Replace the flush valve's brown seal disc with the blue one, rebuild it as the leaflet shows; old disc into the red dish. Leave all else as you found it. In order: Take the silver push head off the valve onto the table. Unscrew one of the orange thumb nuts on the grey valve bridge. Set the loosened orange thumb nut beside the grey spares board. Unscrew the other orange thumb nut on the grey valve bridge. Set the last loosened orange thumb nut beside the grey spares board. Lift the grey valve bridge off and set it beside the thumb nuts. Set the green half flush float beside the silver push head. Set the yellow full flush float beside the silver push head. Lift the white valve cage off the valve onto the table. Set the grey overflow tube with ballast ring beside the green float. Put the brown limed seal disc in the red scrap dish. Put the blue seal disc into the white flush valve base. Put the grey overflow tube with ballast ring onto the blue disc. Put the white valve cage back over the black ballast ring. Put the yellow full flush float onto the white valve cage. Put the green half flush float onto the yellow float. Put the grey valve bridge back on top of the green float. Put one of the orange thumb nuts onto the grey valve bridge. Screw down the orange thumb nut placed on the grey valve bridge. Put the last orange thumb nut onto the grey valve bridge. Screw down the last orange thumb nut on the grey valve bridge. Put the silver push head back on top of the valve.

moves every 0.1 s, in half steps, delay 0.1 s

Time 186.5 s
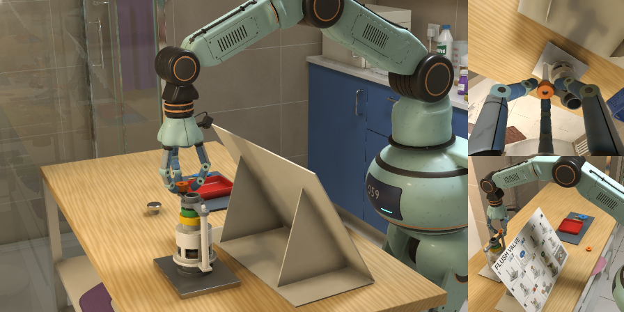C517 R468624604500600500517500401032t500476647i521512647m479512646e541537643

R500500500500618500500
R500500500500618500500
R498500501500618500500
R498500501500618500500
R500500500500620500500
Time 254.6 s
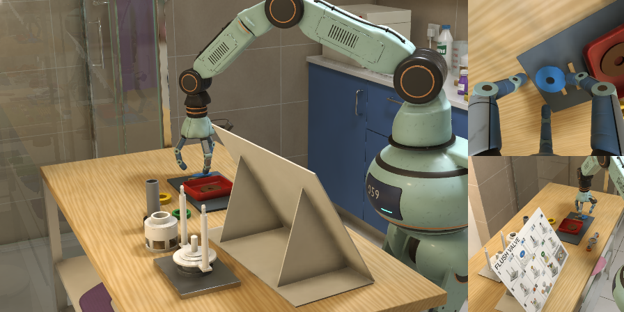C517 R470660741500600500445500417070t500457647i537522647m463522646e533545711

R511520491461502484500t500504499i495497499m505497499
R507520495469500489500t500501500i499500500m501500500
R501514497t500505499i494497499m506497499
R501508497497500499500t500500501i501500501m499500501
hold
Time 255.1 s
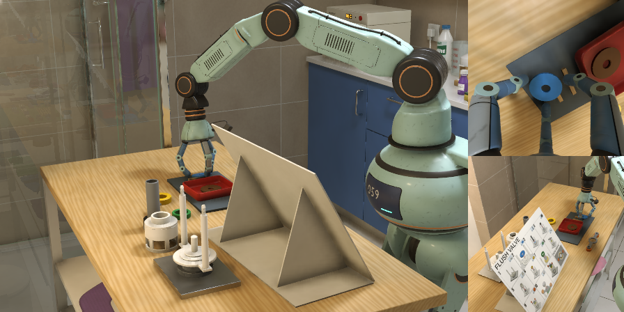C517 R472663739508598481444489418061t500461646i533519646m467519646e531555716

hold
Rt500498500i501501500m499501500
Rt500505500i495497500m505498500
hold
Rm505497500
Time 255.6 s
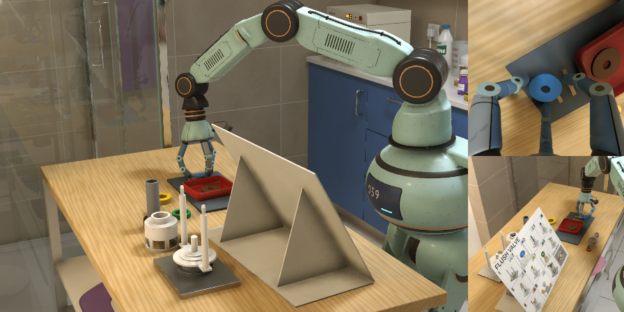C517 R472663739508598481444489418060t500462647i533519647m467519647e531555716

Rt500505500i495497500m505497500
Rt500501500i495497500m500499500
Rt500501499i498499499m502499499
Rt500505499i495497498m506496498
Rt500507498i493496497m509495497
Rm508495498
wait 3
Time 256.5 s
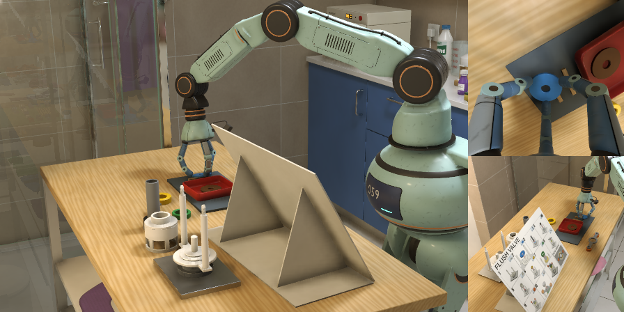C517 R472663739508598481444489418048t500468646i527516646m472516646e531555716

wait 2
R500502500
hold
R502502499t500504500i494497499m505497499
R502502499
hold
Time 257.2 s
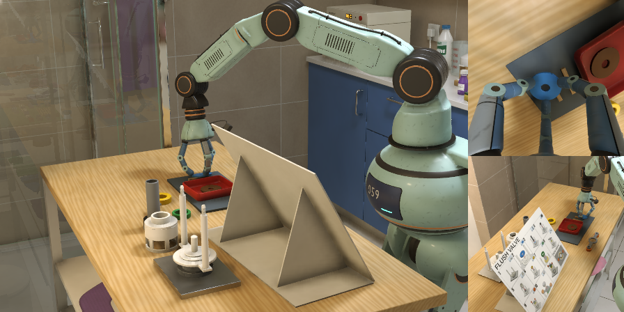C517 R472663739508598481444489418042t500472645i525514645m474515646e531554716

R500500500
hold
R500500500
hold
R500498500
R500496500
R500492500
R499468498500496500500t500502499
R500440494499494503500
